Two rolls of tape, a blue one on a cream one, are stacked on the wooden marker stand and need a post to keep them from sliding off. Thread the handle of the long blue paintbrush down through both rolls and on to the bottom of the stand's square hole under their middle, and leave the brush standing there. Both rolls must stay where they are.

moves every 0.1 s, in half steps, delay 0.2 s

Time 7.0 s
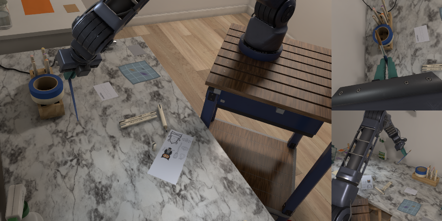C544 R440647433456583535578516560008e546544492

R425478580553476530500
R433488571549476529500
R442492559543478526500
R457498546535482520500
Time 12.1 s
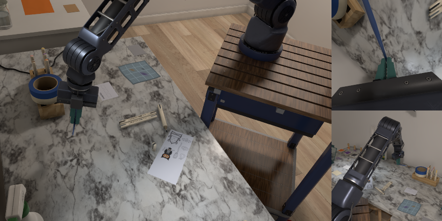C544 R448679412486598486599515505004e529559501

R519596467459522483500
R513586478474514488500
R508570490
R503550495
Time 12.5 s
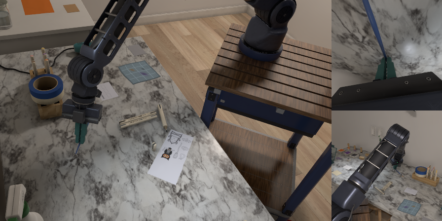C544 R452694405493592462599502488004e519568509

R502532498498500500528
R500518500
hold
hold
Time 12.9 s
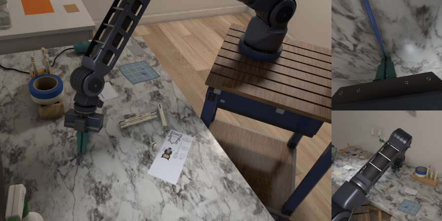C544 R452702404494591458599500486004e514575511

hold
hold
R501498504
R505492526502500500500
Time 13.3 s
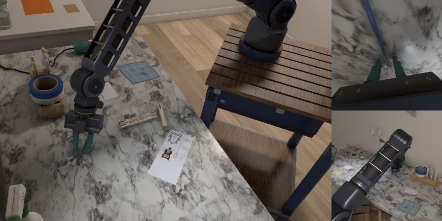C544 R452703404494591458599500486032e514575511

R508486555504500499500
R514484587506500499500
R515488608508500500500
R518494606506500499500
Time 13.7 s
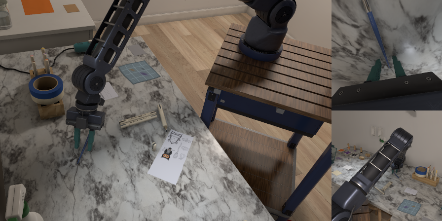C544 R453701410494591460599500486032e515571515

R514498593
R511500562502500498500
hold
hold
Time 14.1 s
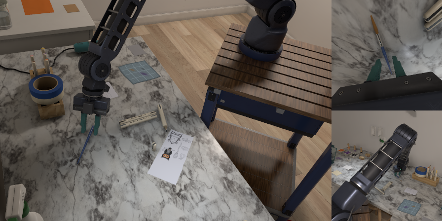C544 R456701426494592462599500486032e515564524

hold
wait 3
R500506502
R497512503502498500500
R497516505
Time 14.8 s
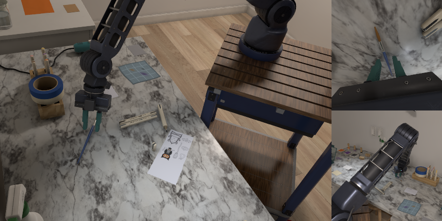C544 R456701427495593463599500486032e516564525

R497514503
hold
R500504502
hold
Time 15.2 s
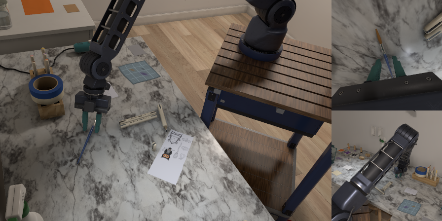C544 R456703427495593463599500487032e515565524

R500500500500500500468
R500500500
hold
hold
hold
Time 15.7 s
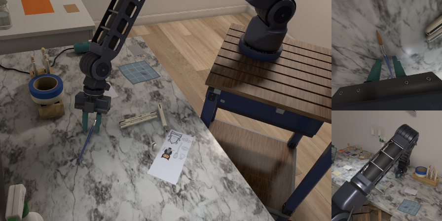C544 R455703428495593464599500487026e515566524

hold
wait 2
R500478500
R500454502503498503500
R495420505513492507500
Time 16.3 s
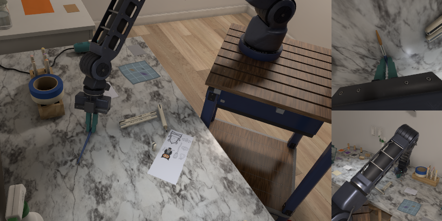C544 R455703428495593464599500487008e515566524

R492396510524484513500
R484376519537474518500
R476362525548468525500
R466358533557462529500
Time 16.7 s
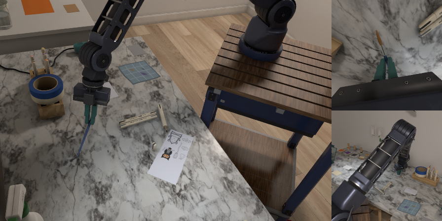C544 R454689429492596472600507494008e522555521

R460358540561460532500
R451366545562458534500
R446376550562458534500
R440388550562458534500
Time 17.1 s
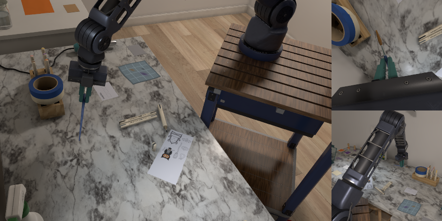C544 R450670434481598495597519516008e532546514

R435400553564458535500
R433410553564458535500
R431422552564458535500
R431434552562458534500
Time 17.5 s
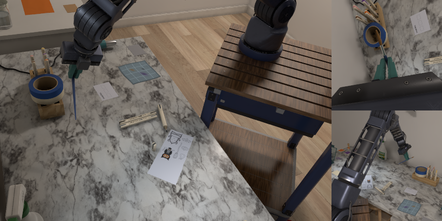C544 R440652442462590520585526545008e542539506

R432444551562458534500
R432456549562458534500
R435468545562458534500
R442480539558460533500
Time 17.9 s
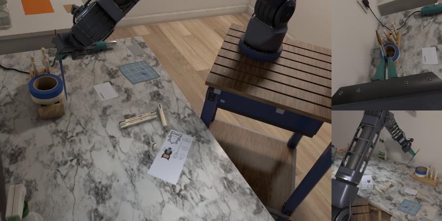C544 R430642450440572536568521570008e547538500

R452490532553464530500
R464496523542472524500
R474500515529480517500
R486502507516488510500
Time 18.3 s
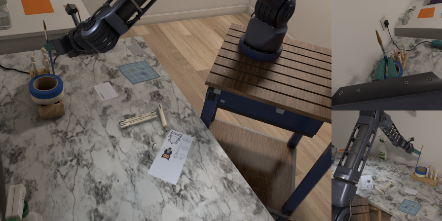C544 R420639456420546540547505588008e551540492

hold
hold
R500500500
hold
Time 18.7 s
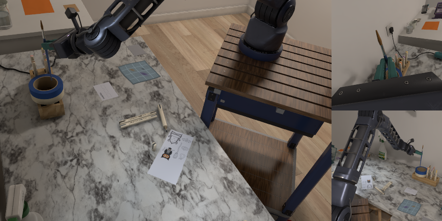C544 R418639457417539539542500591008e551541490

hold
R500518500
R500540500502500500500
R500570500
R498588500
R498598502
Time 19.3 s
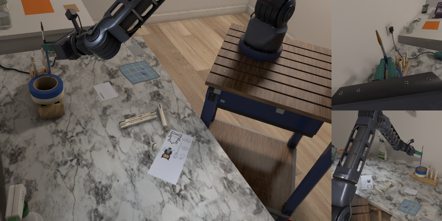C544 R418641457417539539542500591008e551542489

R495596503
R493586505
R488574508
R486558507
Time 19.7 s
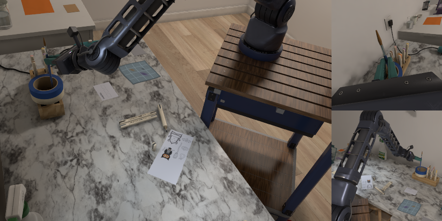C544 R418655457416539539542500591008e547550485

R486544507
R490528506
R493518505
hold
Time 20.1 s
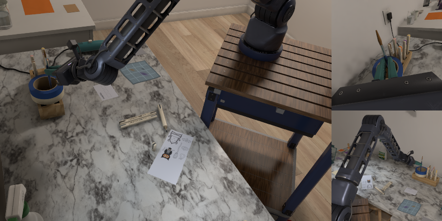C544 R416666458416539539542500591008e543556482

hold
hold
R500502500500500500526
hold
hold
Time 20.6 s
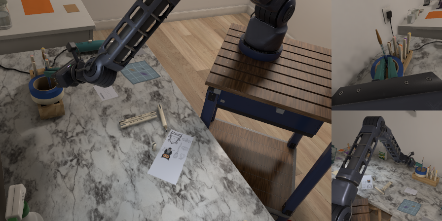C544 R415668459416539539542500591008e542558482

hold
hold
hold
R502498498
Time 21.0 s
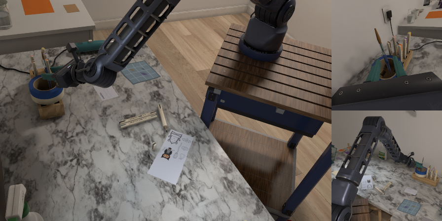C544 R415668459416539539542500591034e542558481

R511488494
R527474488
R550450476
R573430467
R589414460
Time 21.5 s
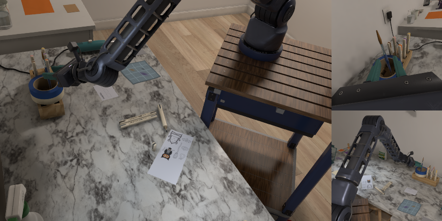C544 R417666458416539539542500591034e543557481

R594408455
R582418463
R564436469
R539462482
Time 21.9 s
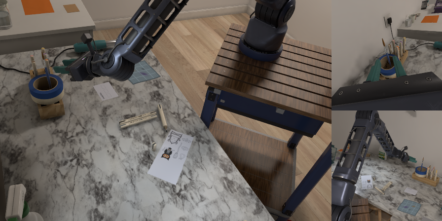C544 R430653452416538539542500591034e553546482

hold
hold
hold
hold
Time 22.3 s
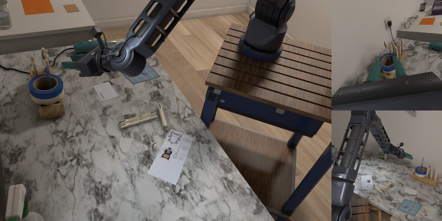C544 R437647449416539539542500591034e559540484

hold
hold
hold
hold
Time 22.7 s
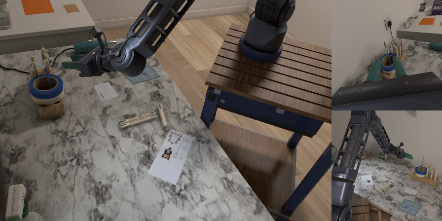C544 R437647449416539539542500591034e559540484

hold
hold
hold
hold
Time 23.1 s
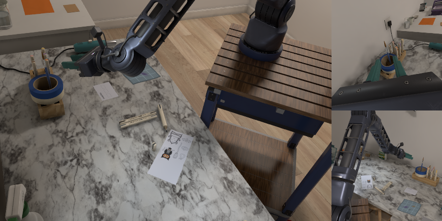C544 R437647449416539539542500591034e559540484

done
